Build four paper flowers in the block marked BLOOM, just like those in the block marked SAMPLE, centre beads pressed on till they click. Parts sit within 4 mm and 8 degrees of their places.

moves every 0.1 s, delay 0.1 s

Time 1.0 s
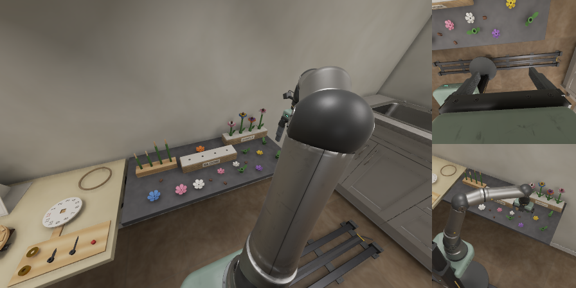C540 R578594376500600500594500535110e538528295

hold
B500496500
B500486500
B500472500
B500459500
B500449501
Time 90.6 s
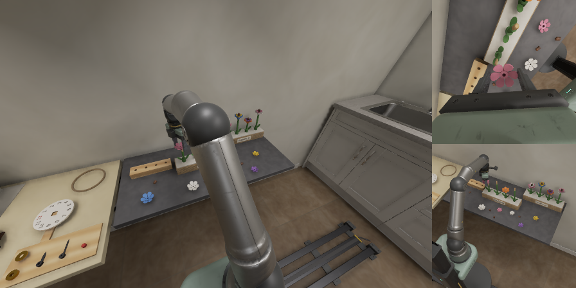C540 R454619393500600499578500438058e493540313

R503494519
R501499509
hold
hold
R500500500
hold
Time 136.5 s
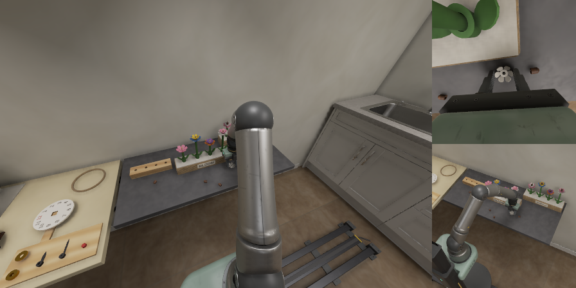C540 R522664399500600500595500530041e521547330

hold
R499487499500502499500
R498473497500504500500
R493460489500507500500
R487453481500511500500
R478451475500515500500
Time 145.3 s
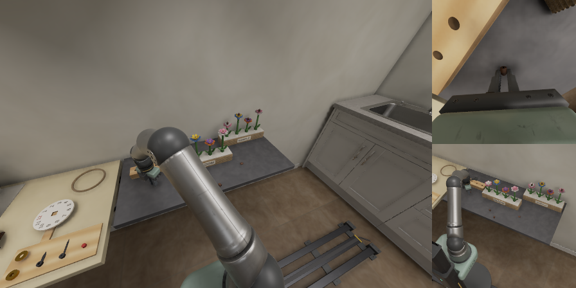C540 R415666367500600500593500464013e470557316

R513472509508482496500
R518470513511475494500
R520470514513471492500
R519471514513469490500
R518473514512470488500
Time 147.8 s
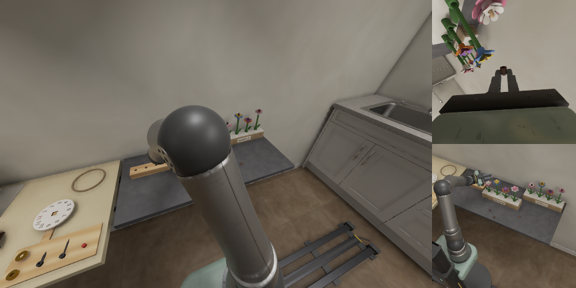C540 R464600401527518595412465531013e491532290

R520507512505498474500
R513515508504499480500
R506516503503499486500
R502510500
R500504500500500498500
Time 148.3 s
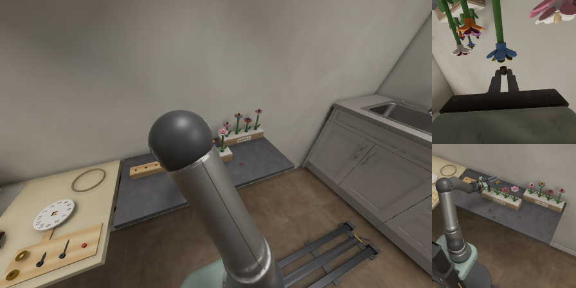C540 R472605405526500596404500526013e484536295

hold
hold
hold
R500503500
R499506500
R499507500
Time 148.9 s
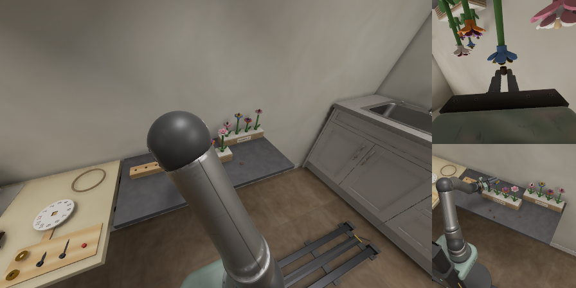C540 R471605405527500596404500527013e483537296

R500506500
R501504500
hold
hold
R500505500
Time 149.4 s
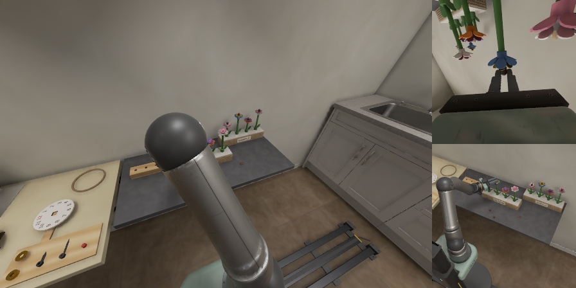C540 R471608405527500596404500527013e482538297

R500509500
R499512500
R500512500
R500507501
R500507501
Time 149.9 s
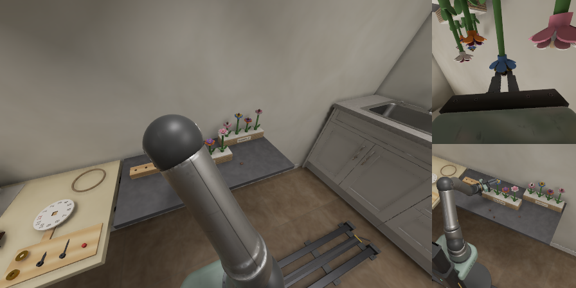C540 R471610405527498596404500527013e480540299

hold
hold
R500507500
R500508500
hold
hold
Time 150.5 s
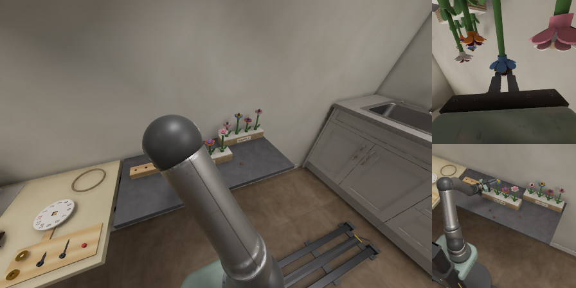C540 R471610406527498596404500527013e479540299

hold
R500508500
R500509500
hold
hold
R500505500
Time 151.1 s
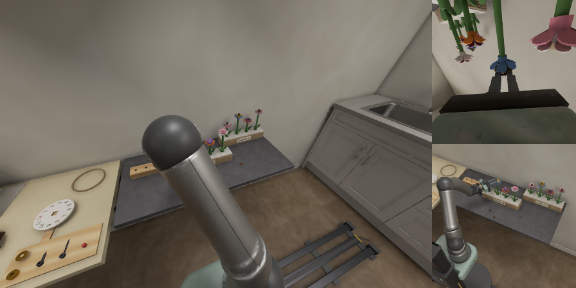C540 R471610406527497596404500527013e479540299

R500501500
R500500500
R500500500499500501513
hold
hold
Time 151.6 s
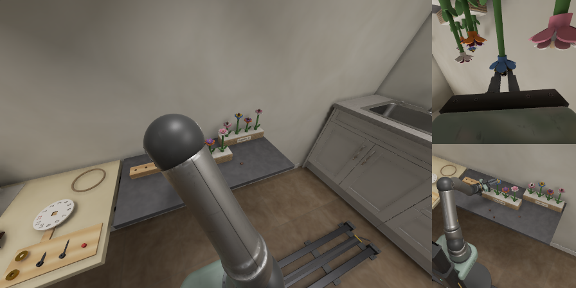C540 R471610405527500596404500527026e481539298

hold
R500499500
R500491500
R500484500
R501488501
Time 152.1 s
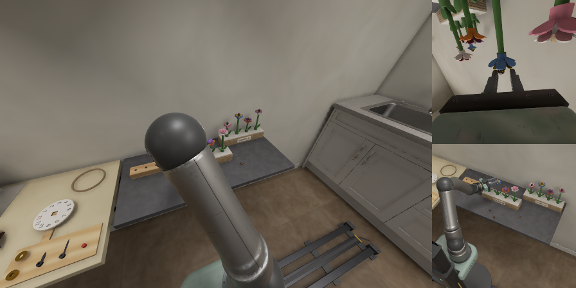C540 R471607405527500596404500527026e482538298

hold
R500500501
R500500500500500500474
hold
hold
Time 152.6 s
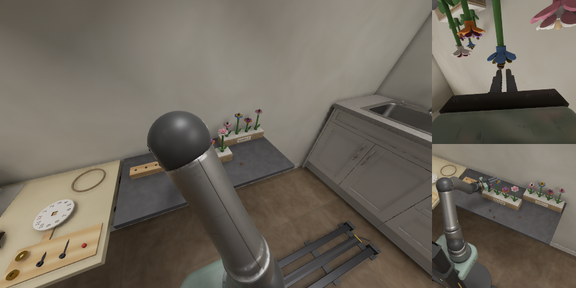C540 R472605406527500596404500527000e483537296

R500500500
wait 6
R500503500
R500506500
R500507500
R500506500
R500507500
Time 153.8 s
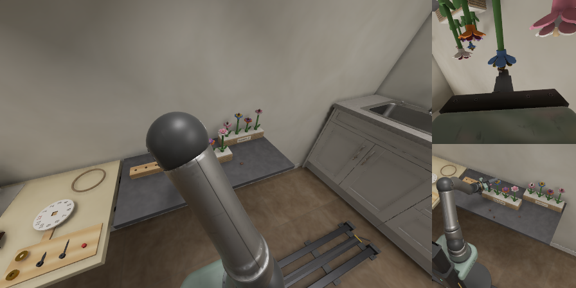C540 R472607406527500596404500527000e482538297

R500508500
R500509501
hold
R500508501
hold
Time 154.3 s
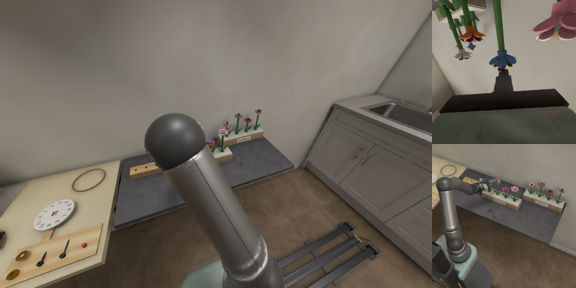C540 R472608406527498596404499527000e481539298

hold
R500509501
R500510501498500500500
hold
hold
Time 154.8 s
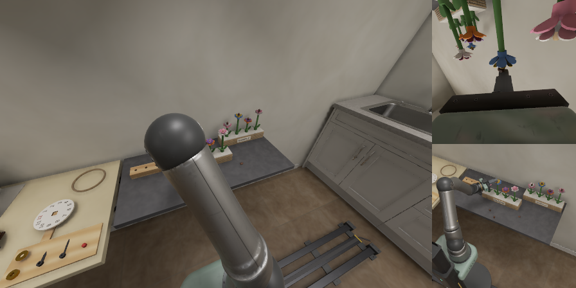C540 R472608406527498596404499527000e481539299

R500511502
hold
hold
R500512501
R500509501
R500503502
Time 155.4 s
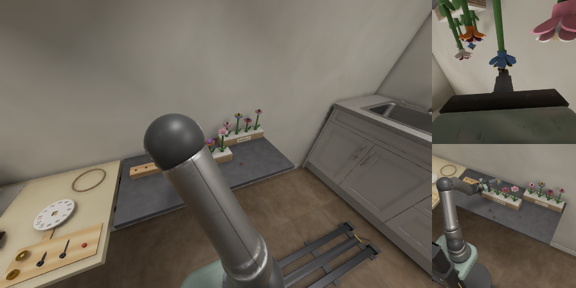C540 R472608406527497596404499527000e480539299

R499499501
R499497500
R499497499499500500522
hold
hold
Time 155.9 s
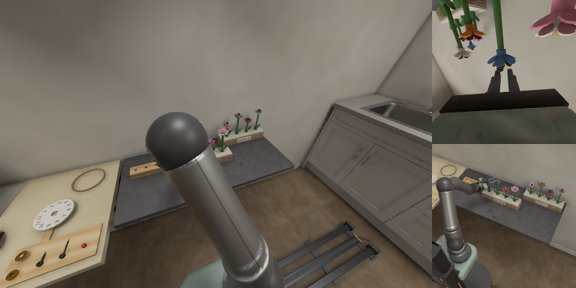C540 R471607405527500596404500527022e482538297

hold
R500502500
R500507500
R500509500
hold
hold
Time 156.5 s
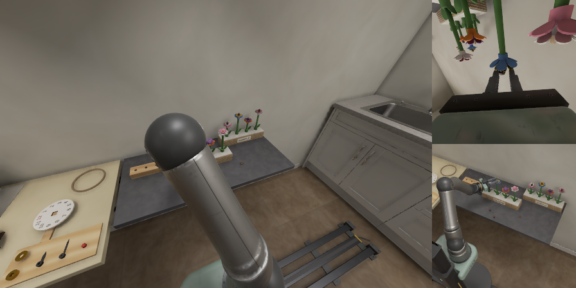C540 R471609405527500596404500527022e481539298

hold
hold
R500500498500490500500
R499500496500480500500
R501500494500478500500
